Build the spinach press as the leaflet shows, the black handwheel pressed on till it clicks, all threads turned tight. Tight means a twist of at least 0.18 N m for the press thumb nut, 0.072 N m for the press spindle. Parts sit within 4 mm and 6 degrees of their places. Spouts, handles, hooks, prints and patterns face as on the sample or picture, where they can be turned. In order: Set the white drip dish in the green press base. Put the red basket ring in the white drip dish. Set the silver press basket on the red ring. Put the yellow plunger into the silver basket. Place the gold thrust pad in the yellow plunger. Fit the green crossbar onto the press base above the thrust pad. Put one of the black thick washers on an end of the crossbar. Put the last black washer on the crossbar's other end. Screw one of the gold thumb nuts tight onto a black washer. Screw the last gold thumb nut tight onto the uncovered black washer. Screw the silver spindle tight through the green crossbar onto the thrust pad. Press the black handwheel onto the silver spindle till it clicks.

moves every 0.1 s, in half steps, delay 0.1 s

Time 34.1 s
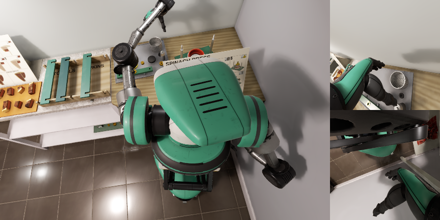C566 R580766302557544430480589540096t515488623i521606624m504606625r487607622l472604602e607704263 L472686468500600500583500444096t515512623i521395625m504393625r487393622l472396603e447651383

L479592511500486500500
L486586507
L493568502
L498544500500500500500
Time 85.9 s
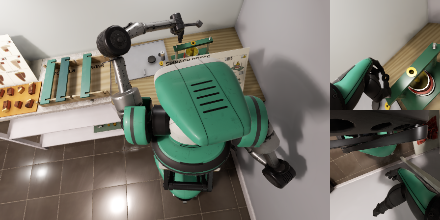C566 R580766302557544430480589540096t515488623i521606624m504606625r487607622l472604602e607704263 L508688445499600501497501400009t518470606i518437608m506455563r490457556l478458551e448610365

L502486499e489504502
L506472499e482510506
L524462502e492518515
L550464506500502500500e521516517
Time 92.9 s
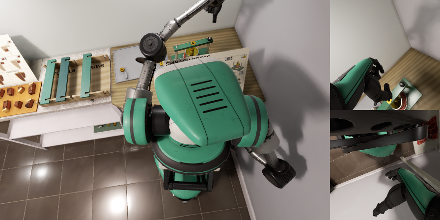C566 R580766302557544430480590540096t515488623i521606624m504606625r487607622l472604602e607704263 L550652447500600500493500400020t517477606i517429607m506456574r490459566l479461560e482630375

L502410500
L500434498
L499458498
L498480500
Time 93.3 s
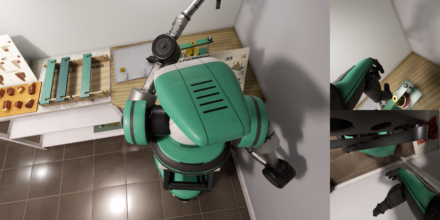C566 R580766302557544430480589540096t515488623i521606624m504606625r487607622l472604602e607704263 L550637446500600501493501400020t517477606i517429607m506456574r490459566l479461560e496625365

hold
hold
hold
hold
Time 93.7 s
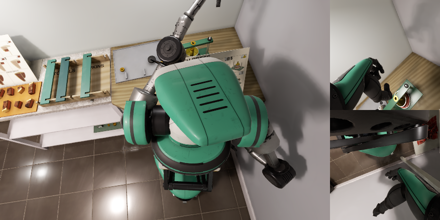C566 R580766302557544430480589540096t515488623i521606624m504606625r487607622l472604602e607704263 L550636446500600501494501400020t517477606i517429607m506456574r490459566l479461560e498625363

hold
L487502503
L470510503500502500500e408494550
L453520507e389498552
L443530507500504500500e393506542
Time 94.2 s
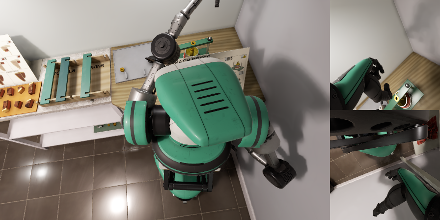C566 R580766302557544430480589540096t515488623i521606624m504606625r487607622l472604602e607704263 L547638447499600501493501400020t517477606i517429607m506456574r490459566l479461560e483624371

L439536506500506500500e397514535
L435546505500508500500
L430552508498508500500
L424560509498508500500
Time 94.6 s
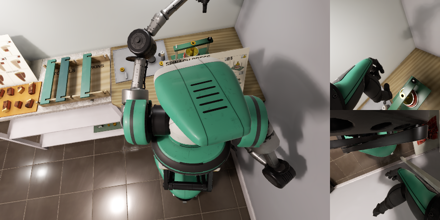C566 R580766302557544430480589540096t515488623i521606624m504606625r487607622l472604602e607704263 L534647448500600502488502401020t517477606i517429607m506456574r490459566l479461560e462628378

L422568510500508500500
L422574510500508500500
L422576508500508500500
L422576508500508500500
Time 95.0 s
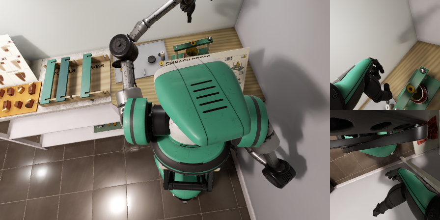C566 R580766302557544430480589540096t515488623i521606624m504606625r487607622l472604602e607704263 L517662450500600501483501402020t517477606i517429607m506456574r490459566l479461560e442638379

L422578510498508500500
L420578510498506500500
L420578510500506500500
L422578510500508500500
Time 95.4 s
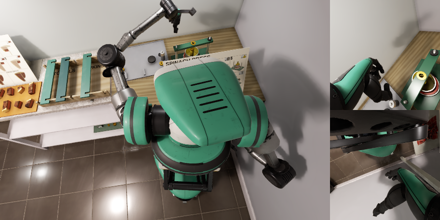C566 R580766302557544430480589540096t515488623i521606624m504606625r487607622l472604602e607704263 L501679452500600501477501403020t517477606i517429607m506456574r490459566l479461560e426648376

L423578510500508500500e443534472
L426580509500508500500e449532471
L430586508500508500500e457534473
L437592507500508500500
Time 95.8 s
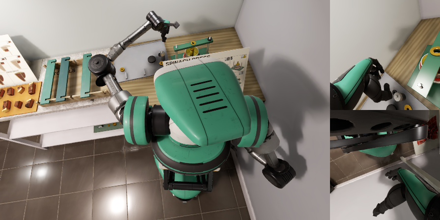C566 R580766302557544430480589540096t515488623i521606624m504606625r487607622l472604602e607704263 L485696453500600501472501404020t517477606i517429607m506456574r490459566l479461560e415656370

L447598508500506500500
L461600507500504500500
L479596503
L491584502
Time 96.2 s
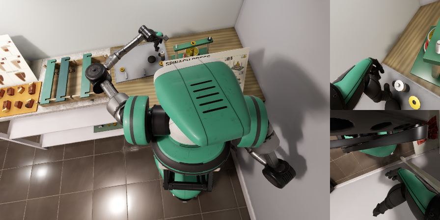C566 R580766302557544430480589540096t515488623i521606624m504606625r487607622l472604602e607704263 L474717455500600501468501405020t517477606i517429607m506456574r490459566l479461560e412664367

L498562501e504516501
L500540500
L500516500
L500506498
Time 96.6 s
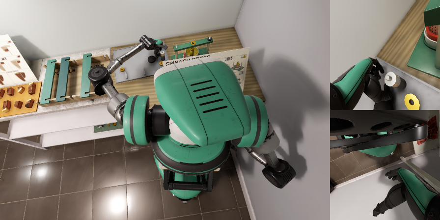C566 R580766302557544430480589540096t515488623i521606624m504606625r487607622l472604602e607704263 L474729455500600501467501405020t517477606i517429607m506456574r490459566l479461560e412667367

hold
hold
L500486500
L500468502
